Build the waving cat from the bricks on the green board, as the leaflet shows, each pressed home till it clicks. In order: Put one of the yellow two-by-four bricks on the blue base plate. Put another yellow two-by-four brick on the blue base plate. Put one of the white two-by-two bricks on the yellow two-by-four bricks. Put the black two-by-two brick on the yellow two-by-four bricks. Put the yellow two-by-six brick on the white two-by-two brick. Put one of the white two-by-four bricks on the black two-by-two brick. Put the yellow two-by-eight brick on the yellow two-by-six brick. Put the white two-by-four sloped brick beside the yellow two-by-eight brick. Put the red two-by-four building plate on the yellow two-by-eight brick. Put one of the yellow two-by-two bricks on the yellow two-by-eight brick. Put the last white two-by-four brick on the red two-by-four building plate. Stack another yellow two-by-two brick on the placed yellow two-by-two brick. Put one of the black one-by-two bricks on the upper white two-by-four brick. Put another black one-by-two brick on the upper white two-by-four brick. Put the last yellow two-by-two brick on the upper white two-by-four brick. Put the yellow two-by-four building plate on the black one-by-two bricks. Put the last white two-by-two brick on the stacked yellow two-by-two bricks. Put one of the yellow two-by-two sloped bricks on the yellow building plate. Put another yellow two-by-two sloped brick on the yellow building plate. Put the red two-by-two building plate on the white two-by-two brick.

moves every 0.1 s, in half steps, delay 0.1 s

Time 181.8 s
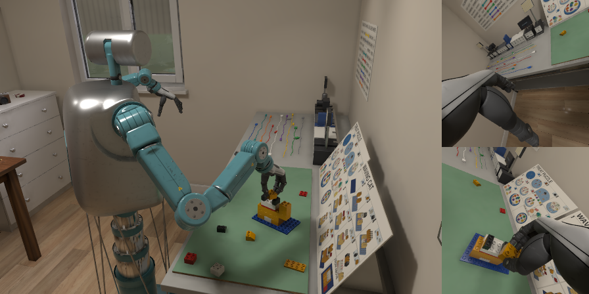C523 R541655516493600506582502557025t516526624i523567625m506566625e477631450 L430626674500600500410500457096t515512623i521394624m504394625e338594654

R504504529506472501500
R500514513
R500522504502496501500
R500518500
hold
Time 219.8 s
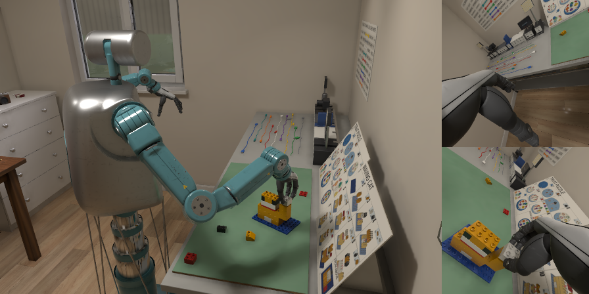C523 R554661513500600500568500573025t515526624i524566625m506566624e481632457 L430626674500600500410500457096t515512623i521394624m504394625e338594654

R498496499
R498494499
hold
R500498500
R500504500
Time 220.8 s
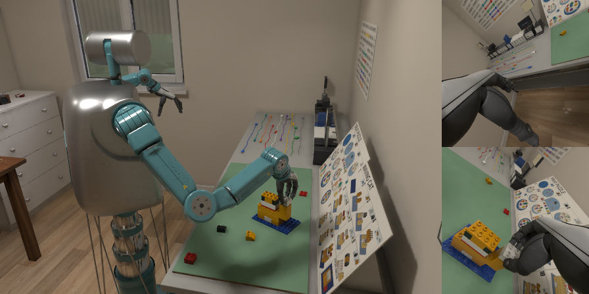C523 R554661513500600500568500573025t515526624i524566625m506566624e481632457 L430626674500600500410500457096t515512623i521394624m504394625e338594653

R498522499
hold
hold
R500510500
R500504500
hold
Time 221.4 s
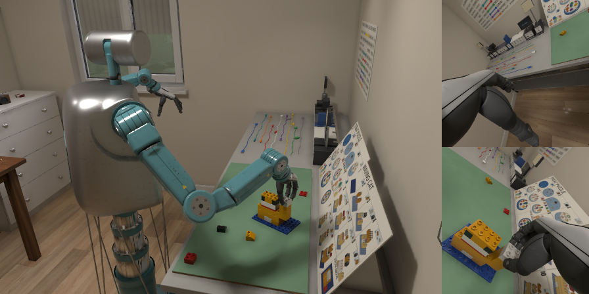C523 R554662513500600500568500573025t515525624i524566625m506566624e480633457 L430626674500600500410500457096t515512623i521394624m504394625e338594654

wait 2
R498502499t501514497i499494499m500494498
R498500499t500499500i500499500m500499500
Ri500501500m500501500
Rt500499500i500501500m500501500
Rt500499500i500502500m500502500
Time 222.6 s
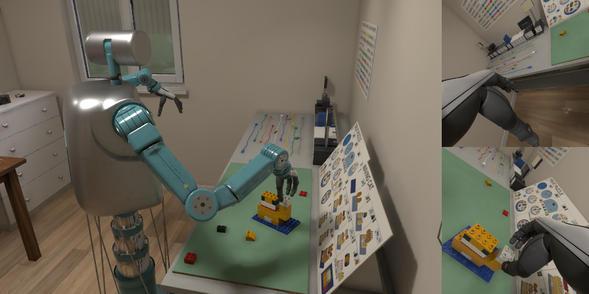C523 R553656513500600500568500573040t515519624i524574625m506574625e482631457 L430626674500600500410500457096t515512623i521394624m504394625e338594653

R476460490500488500500t501497500i500503500m500502500
R453494482500478500500
R430530470500468500500e450514456
R416554463500460500500t500499500m500501500
R410570461500456500500
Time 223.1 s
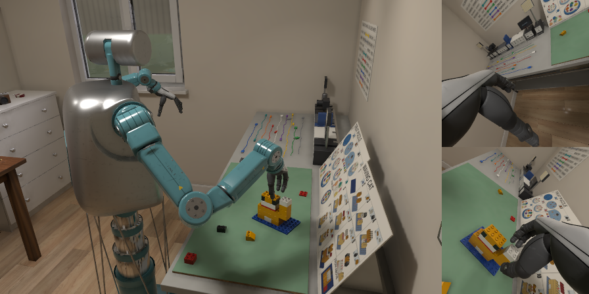C523 R542653508500600500554500584045t515517624i524577625m506577625e478630450 L430626674500600500410500457096t515512623i521394624m504394625e338594654

R412574462500456500500
R425570468499464502500
R439562475499472502500
R458554482499480502500
R472550489502486501500
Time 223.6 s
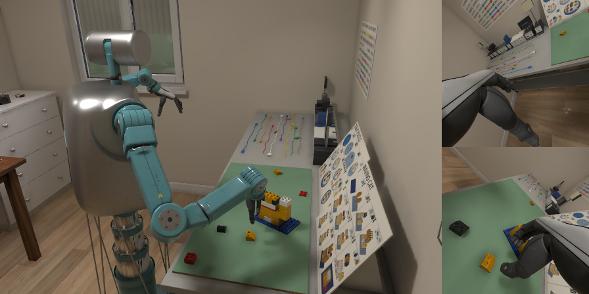C523 R523671500500600500524500597046t515516624i524577625m506577625e461632438 L430626674500600500410500457096t515512623i521394624m504394625e338594653

R485546495500492500500
R490538497
R496522498
hold
hold
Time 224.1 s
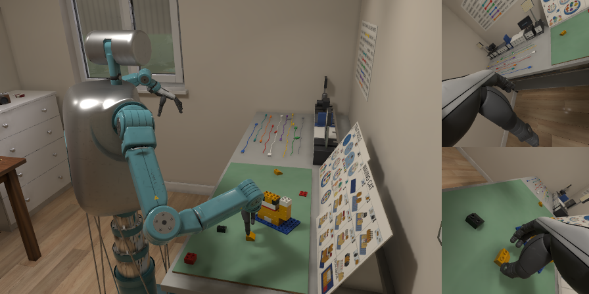C523 R519680498500600500520500598046t515516624i524577625m506577625e457634438 L430626674500600500410500457096t515512623i521394624m504394625e338594654

R500500500
hold
R502508501
R503524499
R503536499e497514516
R503538499
R502528501t500505500i500495500m500496500
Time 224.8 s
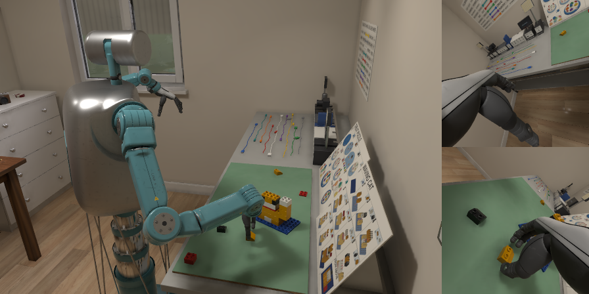C523 R520685498500600500520500598046t515516624i524577625m506577625e456635440 L430626674500600500410500457096t515512623i521394624m504394625e338594654

R500514500
R500506500t500505500i500495500m500496500
R500502500t500504500i500495500m500496500
Rt500503500i500495500m500496500
Rt500503500i500495500m500496500
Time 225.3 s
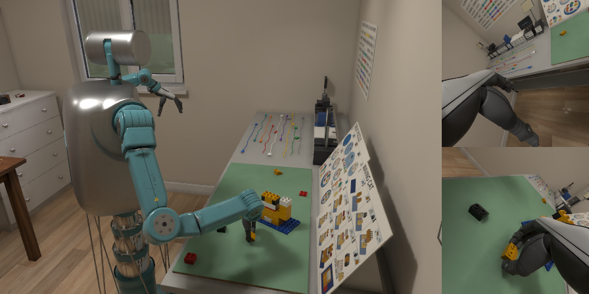C523 R520688498500600500520500598034t515522624i524570625m506572625e456637441 L430626674500600500410500457096t515512623i521394624m504394625e338593653

Rt500503500i500495500m500496500
Rt500504500i500495500m500496500
R500490500t500499500i499501500m500496500
R500470500t500505499i499497499m500499499
R500442500t501516496i499492498m500495498
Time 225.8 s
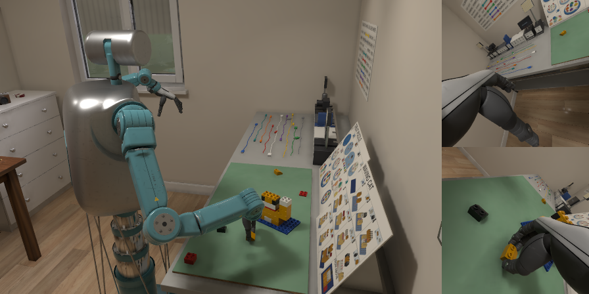C523 R520687498500600500520500598029t515522625i524567626m506567625e456636441 L430626674500600500410500457096t515512623i521394624m504394625e338593653

R501414503t502526492i498487496m500491496
R513402520502510501500t502527492i498486496m500488496
R529402545502524501500t503526492
R543414567499538502500i498485496e558506541
R553428583499546502500m499488495e566516565
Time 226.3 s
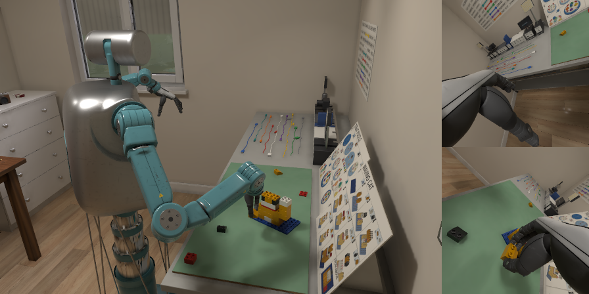C523 R524664504500600500530500595026t515525624i524566625m507567625e462632439 L430626674500600500410500457096t515512623i521394624m504394625e338593653

R556444590502548501500
R554456586501546498500
R542472569501538498500
R528490547500526500500
R515510525500516500500
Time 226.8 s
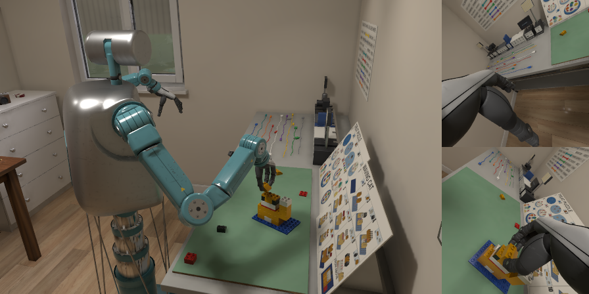C523 R537653525500600500564500577026t515525624i524566626m506566625e477635457 L430626674500600500410500457096t515512623i521394624m504394625e338594654

R506526510
R502528501
hold
R498506499
hold
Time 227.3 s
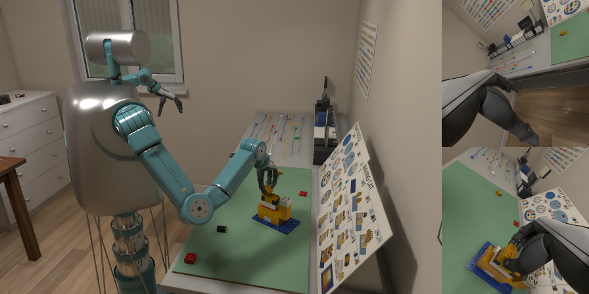C523 R538657527500600499567500574026t515525624i524566626m506566625e477637461 L430626674500600500410500457096t515512623i521394624m504394625e338594654

R500500500
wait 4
R502498501
hold
hold
hold
R500502500504504502500
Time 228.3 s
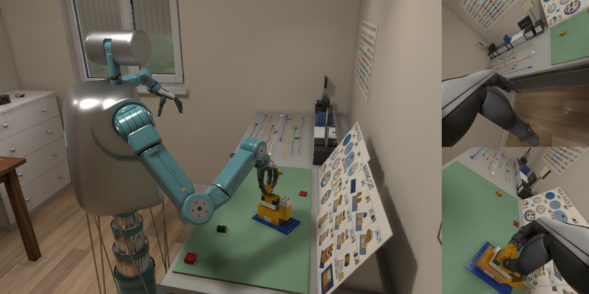C523 R538657527500600500567500574026t515525624i524566626m506566625e477637461 L430626674500600500410500457096t515512623i521394624m504394625e338594653

R500502500505506504500
hold
R502502501
R502504501
R500506500
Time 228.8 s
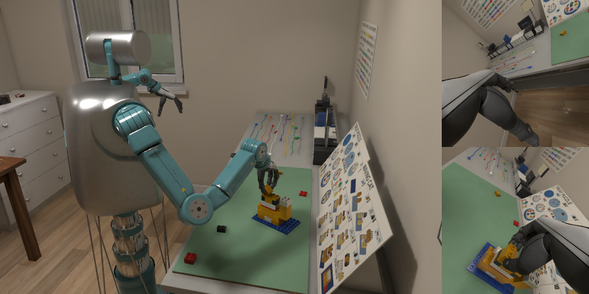C523 R538657527498600502569500572026t515525624i524566626m506566625e477637461 L430626674500600500410500457096t515512623i521394624m504394625e338594654

R500506500
R500508500
R500510500
R500512500
R500520500
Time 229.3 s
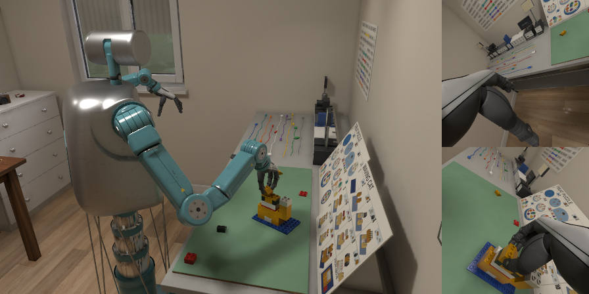C523 R538659527498600502569500572025t515525624i524565626m506566624e476638461 L430626674500600500410500457096t515512623i521394624m504394625e338594654

R500526500t503527491i498486495m500490497
R498522499
hold
R500512500m500489496
R500504500
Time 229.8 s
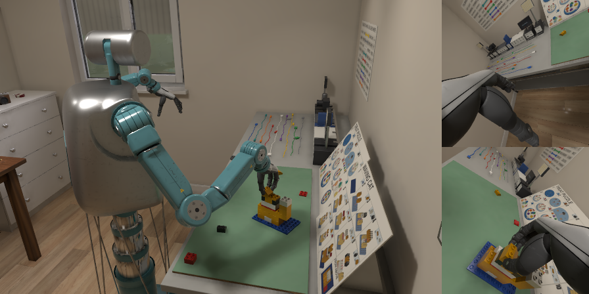C523 R538659527499600502569500572025t515525624i523565625m506566624e476638461 L430626674500600500410500457096t515512623i521394624m504394625e338594653

R498504499
R497504501
hold
hold
R500502500t501514497i499493498m499494498
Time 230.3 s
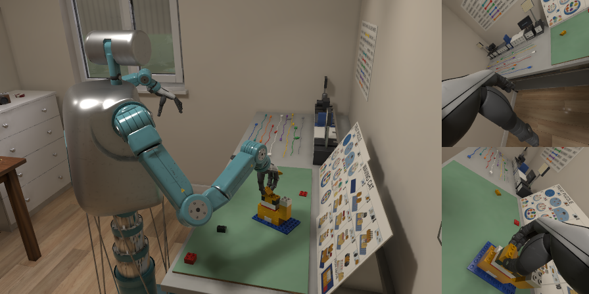C523 R538659527498600502569500572025t515525624i523565625m507566625e476638461 L430626674500600500410500457096t515512623i521394624m504394625e338594654

R500500500t501500500i500499500m500499500
Rt500499500i500501500m500501500
Rt500499500i500502500m500501500
Rt500499500i500502500m500502500
R498498499t500498500i500503500m500503500
R500486500t500494500i500506500m500507500
R500474500500502500500t500496500i500506500m500505500
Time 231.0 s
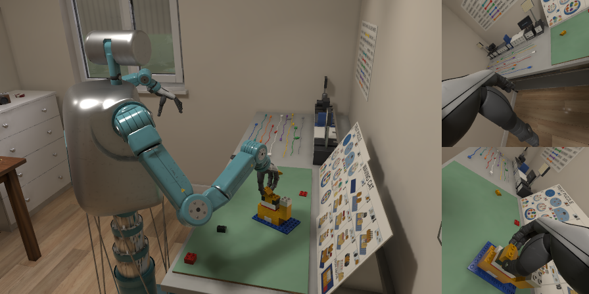C523 R538659527498600501569500572033t515522624i524569626m507570625e476638461 L430626674500600500410500457096t515512623i521394624m504394625e338594654

R502470501500508500500t500498500
R501472503500516500500t500499500i500503500m500502500
R502474505500528500500t500498500i500503500m500503500
R501474507500540500500
R503474508497548501500
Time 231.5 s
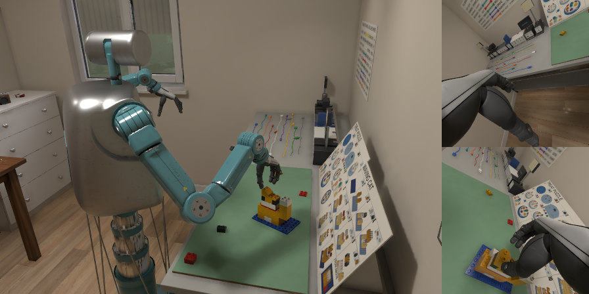C523 R538652527498600502579500561044t515517624i524576626m507576625e478637463 L430626674500600500410500457096t515512623i521394624m504394625e338594654

R503476508497550501500
R501482507498540499500
R500488504500526500500
R501494503500512500500
hold
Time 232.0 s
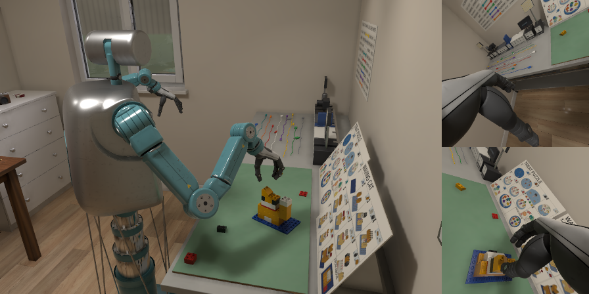C523 R539647529498600502595501531045t515517624i524577626m507577625e480638471 L430626674500600500410500457096t515512623i521394624m504394625e338594654

hold
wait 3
R499502497
hold
hold
hold
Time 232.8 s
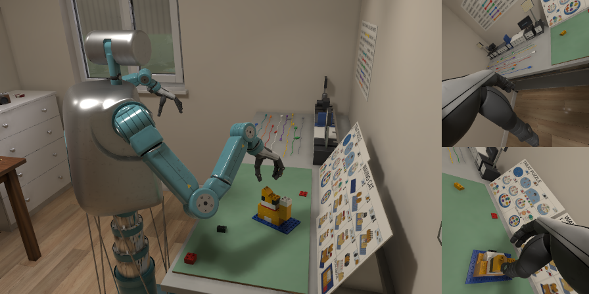C523 R539647529499600501595501530045t515517624i524577626m507577625e480638471 L430626674500600500410500457096t515512623i521394624m504394625e338594654

B502502500
B507508500
R501500503 B513516500
B520524500
B526531499
B532537499
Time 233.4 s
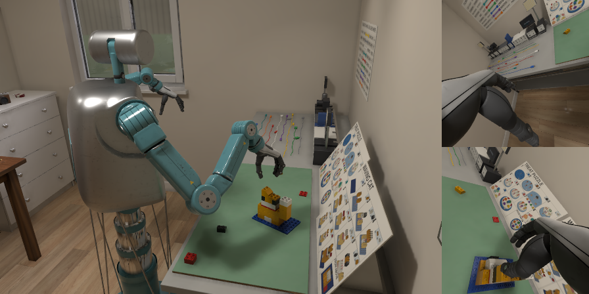C523 R541647536499600502595501530045t515517624i524577626m507577625e482638479 L432625681500600500410500457096t515512623i521394624m504394625e340594661

B536542499
B540547499
B542550499
B543551499
B543550499
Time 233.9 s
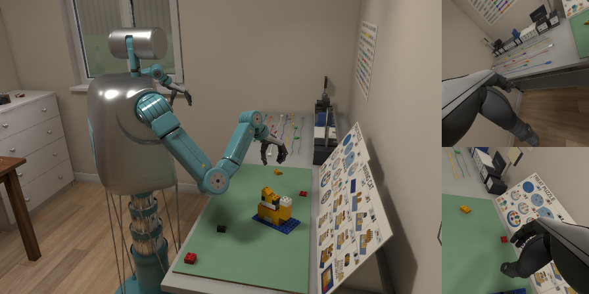C523 R549647566499600501595501530045t515517624i524577626m507577625e490638509 L440626711500600500410500457096t515512623i521394624m504394625e348594691

B542549500
B540547500
B536543499
B532538499
B527531499
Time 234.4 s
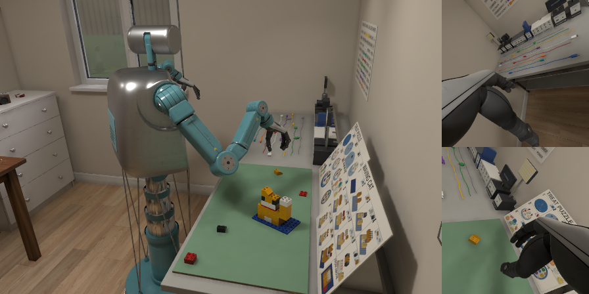C523 R558647599498600501595501530045t515517624i524577626m507577625e499638542 L450626745500600500409500458096t515512623i521394624m504394625e357594725

B521524500
B514517500
B508509500
hold
hold
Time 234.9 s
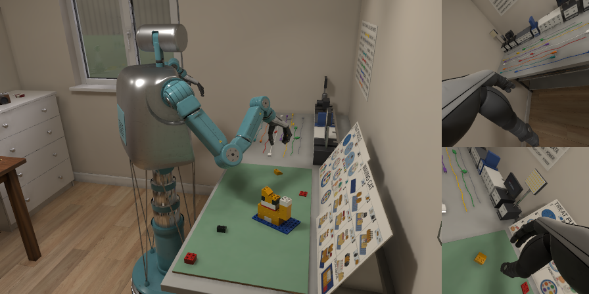C523 R562647614499600501596501530045t515517624i524577626m507577625e503638557 L454626760500600500409500458096t515512623i521394624m504394625e362594740

hold
hold
hold
hold
hold
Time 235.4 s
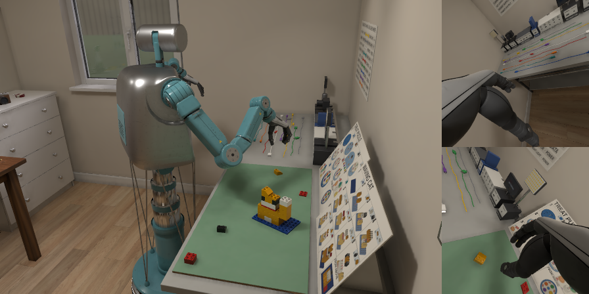C523 R562647614499600501595501530045t515517624i524577626m507577625e503638557 L454626760500600500409500458096t515512623i521394624m504394625e362594740

hold
R497502505
R494504517503502504500e506498505
R491510533506502510500e513492511
R485516548508504515500e517488515
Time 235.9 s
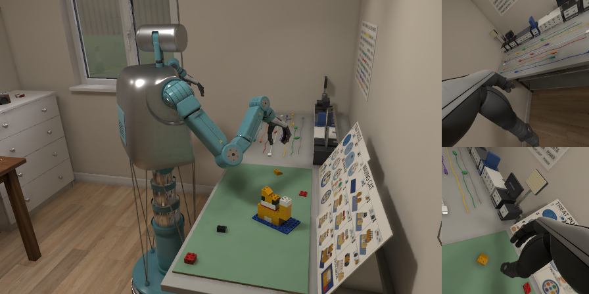C523 R561648616497600503596502529045t515517624i524577626m507577625e504638557 L454626760500600500409500458096t515512623i521394624m504394625e362594740

R477520562508508520500e522486519
R468526571509512522500e526482524
R462532577507514526500e531478528
R459538576504520529500e533474532
R457542570499526529500e535468533
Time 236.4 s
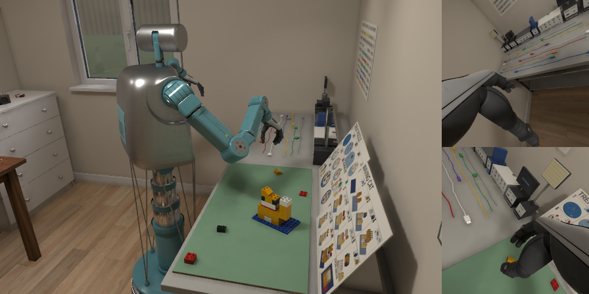C523 R553654634478597510596520521045t515517624i524577626m507577625e510634563 L454626760500600500409500458096t515512623i521394624m504394625e362593740

R458546560495532529500e537464534
R463550544490538526500e537460534
R472554526483546521500e535458533
R485552508480552513500e533454532
R498550490477556507500e531452528
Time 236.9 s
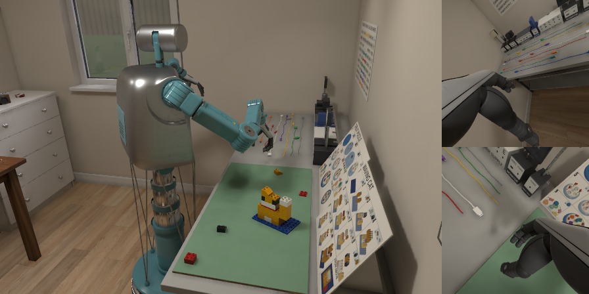C523 R543667646461591512590540485045t515517624i524577626m507577625e519625572 L454626760500600500409500458096t515512623i521394624m504394625e362594740

R513546473474560499500e529450527
R526540459474562490500e525450526
R538530449475560483500e524450523
R545518444475558479500e521452521
R550508442478554476500e516458517
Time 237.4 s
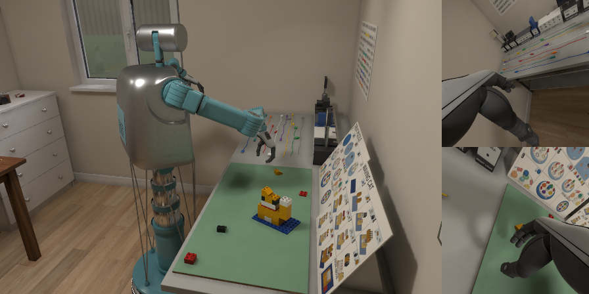C523 R549677636474596510570526433045t515517624i524577626m507577625e526612579 L454626760500600500409500458096t515512623i521394624m504394625e362593740

R549500444482548473500e514464513
R546494447485542475500e511468510
R539492457488534479500e509474509
R531490468492524485500e505480507
R518494482494514490500e502490505
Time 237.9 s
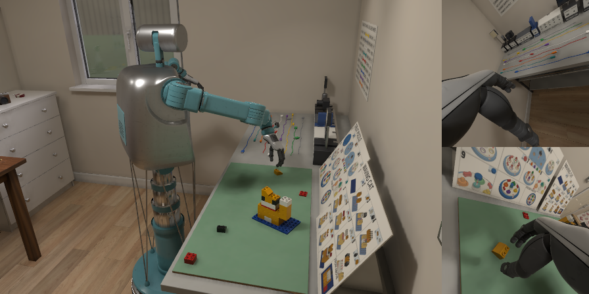C523 R562677623497600502542503409045t515517624i524577626m507577625e530603582 L454626760500600500409500458096t515512623i521394624m504394625e362594740

R508496493e501494503
hold
R500500500500500500500
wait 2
R498514499
R499530497
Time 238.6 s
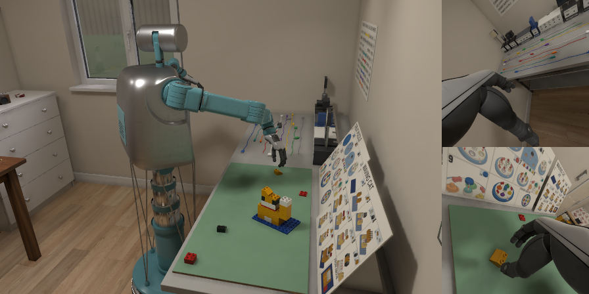C523 R564676621500600500538500408045t515517624i524577626m507577625e530602582 L454626760500600500409500458096t515512623i521394624m504394625e362594740

R499540497
R499542497
R498538499
R500530500t500503500i500497500m500498500
R500518500t500506500i500495500m500495500
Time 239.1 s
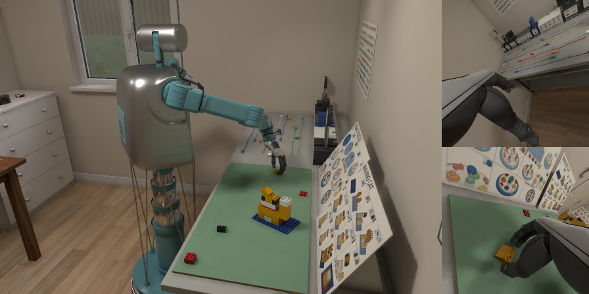C523 R563685621500600500538500408045t515517624i524577626m507577625e528606584 L454626760500600500409500458096t515512623i521394624m504394625e362594740

R500508500i500495500
Rt500505500i500494500m500495500
R500500500t500504500i500494500m500495500
Rt500504500i500494500m500495500
Rt500504500i500494500m500495500
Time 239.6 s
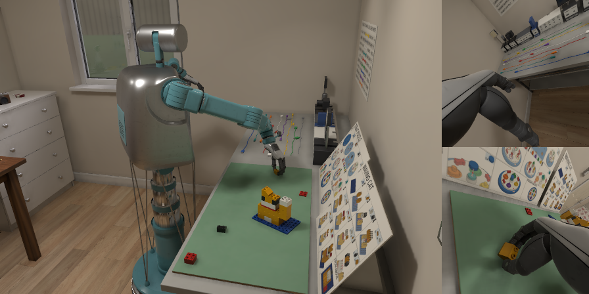C523 R563688621500600500538500408031t515523624i524569626m507570625e527608585 L454626760500600500409500458096t515512623i521394624m504394625e362594740

Rt500500499i500499500m499500500
R500498500t501510497i499495498m500496498
R501486498t502521494i499490497m500492497
R502474496500498500500t503528491i498486495m500488495
R503464488500494500500i498486496
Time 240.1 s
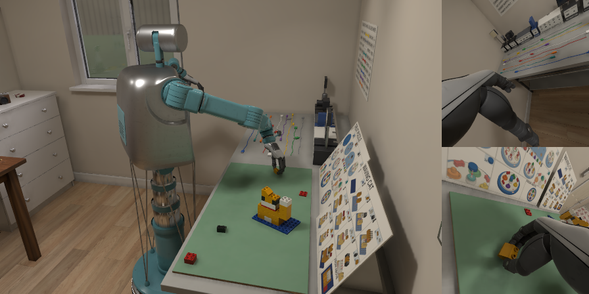C523 R563686620500600500538500408026t515526624i524567625m507568625e527607585 L454626760500600500409500458096t515512623i521394624m504394625e362594740

R503462479500490500500m499488496
R507462468500484500500e515466452
R509462458500478500500e514462440
R513458442500470500500e512458417
R514452425500462500500e505452393
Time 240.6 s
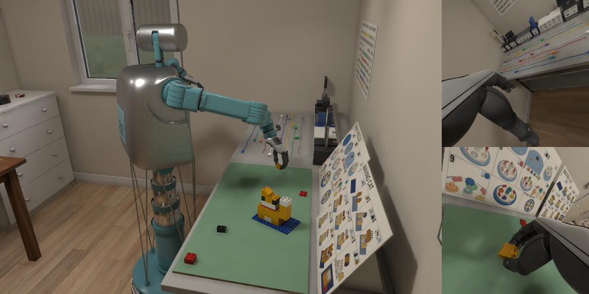C523 R565676613500600500551500414026t515526624i523567625m506567625e531600574 L454626760500600500409500458096t515512623i521394624m504394625e362593740

R514448411500454500500
R511446405499450502500
R504452409499452502500
R502460419500456500500
R503470439500466500500
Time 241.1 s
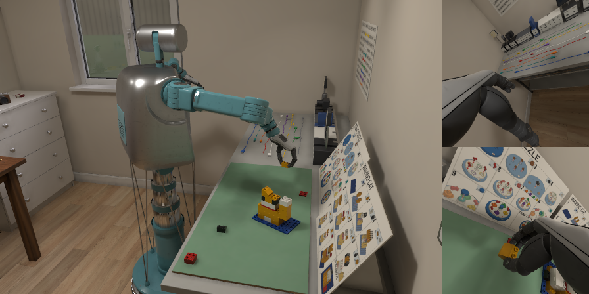C523 R568663590500600500581500442026t515526624i523567625m506567625e528588543 L454626759500600500409500458096t515512623i521394624m504394625e362594740

R501480461500478500500
R501490480500490500500
hold
hold
hold
hold
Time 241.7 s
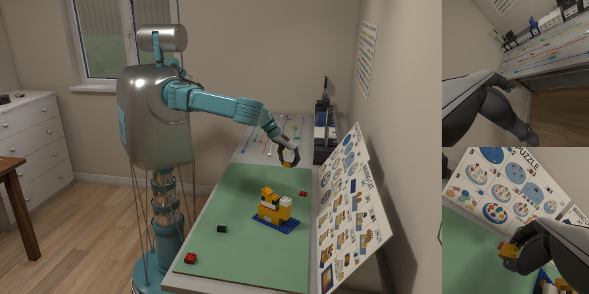C523 R568660583500600500589500454026t515526624i523567625m506567625e521585530 L454626760500600500409500458096t515512623i521394624m504394625e362594740

Re494522495
Rt502525492e490538493
Re486542489
Re486540491
Re486542493
